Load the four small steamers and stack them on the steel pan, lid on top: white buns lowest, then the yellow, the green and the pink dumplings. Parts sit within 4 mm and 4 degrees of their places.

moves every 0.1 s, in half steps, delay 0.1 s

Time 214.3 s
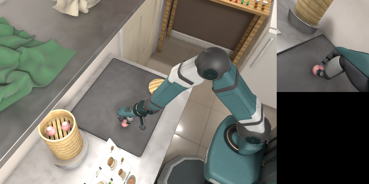C555 R497745376497600501406497535004t515532624i516559626m506543573e561613357

R500480500t501510497i502491497m500500497
R493460500t501511497i502489497m500500497
R482442498500498500500t501511497i502489496m500500497
R464430498500496500500m500500497
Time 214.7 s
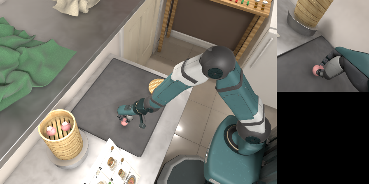C555 R495738376497600501406497534003t515533624i516558626m506544569e565609355

R446420499500496500500
R432416501500496500500m500500497
R423418502500496500500
R421420501500496500500
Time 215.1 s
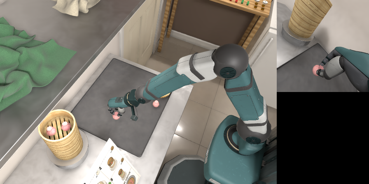C555 R482721376497600501405497531003t515533624i516558625m506544566e569605352

R419422502500496500500m500500497
R418424501501496502500
R418426498501494502500
R418424494t502511497m500501498
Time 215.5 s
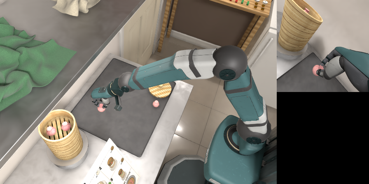C555 R465705377497600501404497528003t515533624i516558625m506544564e567607351

R418424491500496500500
R418424484500494500500
R420426475501492502500
R423426466499492503500
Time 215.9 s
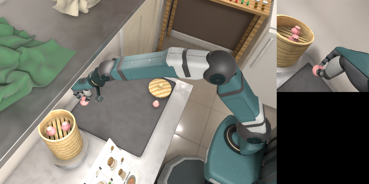C555 R448689374498600501403497523004t516533624i516558625m506545562e560612350

R428428455499492503500
R435434441500488500500
R442442426500486500500
R455460417499486503500
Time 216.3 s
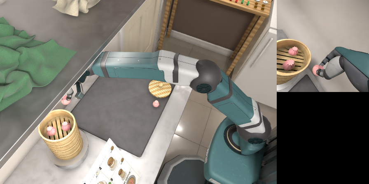C555 R434675362498600500401498516004t516533624i516558625m506545562e552620347

R470484414499486503500
R484508428498490501500
R493526454500494500500
R500526478500496500500
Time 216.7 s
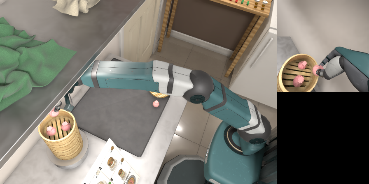C555 R430676348497600500400497508004t516533624i516558625m506545562e549623342

R502514492
hold
hold
hold
R500524500
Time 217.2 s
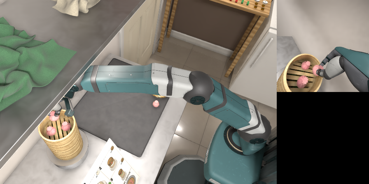C555 R430678347497600500400497508004t516533624i516558625m506545562e549623342

R500548500
R498556501
R498546501
R500534500
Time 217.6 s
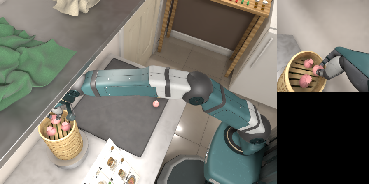C555 R430686347497600500400497508004t516533624i516558625m506545562e548625342

R502522499
R500510500
hold
hold
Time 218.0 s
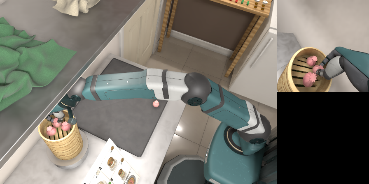C555 R429690347497600500400497508004t516533624i516558625m506545562e547625342

hold
Rt501506499i501495499
Rt500501500i500499500
Rt500498500i500502500
Rt500496500i499504500
Rt500495500
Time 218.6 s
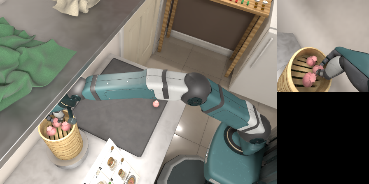C555 R430690347497600500400497508007t515531624i516560626m506545562e547625342

hold
Rt500499500i500503500m500499504
hold
Rm500499508
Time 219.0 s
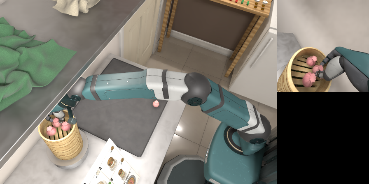C555 R430690347497600500400497508011t515528625i516564626m506544565e547625342

Rm500500505
R500492500m500500503
R500478500i499500500m500500502
R500456500m500500502
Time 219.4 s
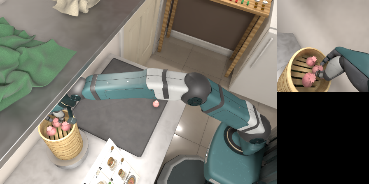C555 R429688347497600500400497508011t515528624i516565626m506544570e548625342

R501436502
R519438516500504500500m500500502
R546460546500508500500m500500502
R570486566500512500500m500500502
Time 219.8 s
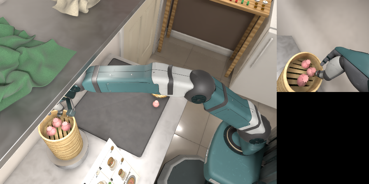C555 R434677351497600500401497510011t515528624i515565626m507543572e552619343

R582510573500514500500m500500502
R585526570500514500500
R587534569502514499500
R588536568501514497500
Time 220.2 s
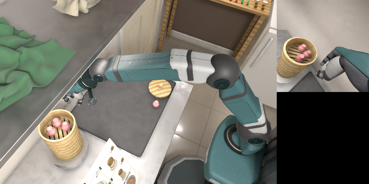C555 R451682365496600500402496520011t515528624i515565626m507543574e566607346

R589536565501514497500
R591538561501514497500
R591540561500514500500
R592542560500516500500
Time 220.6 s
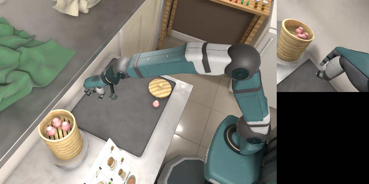C555 R470690377496600501405496530011t515528624i515565626m507543574e576600349

R593542557499516498500
R592542556501516497500
R593544555501516497500
R595546553502516499500
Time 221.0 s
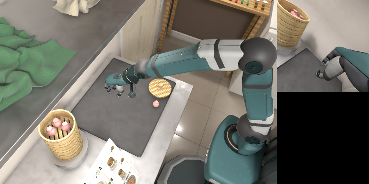C555 R489699388497600501409497541011t515528624i515565626m507543574e584597351

R596546551500518500500
R595546549500518500500
R595548546501518497500
R597550545501518497500
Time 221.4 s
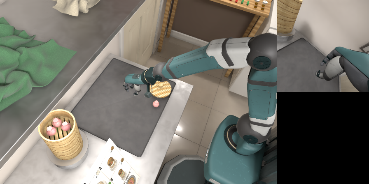C555 R508708398497600501415496552011t515528625i515565626m507543574e590595353

R597554542500520500500
R597558538500520500500
R594562535499520498500
R585564531499518498500
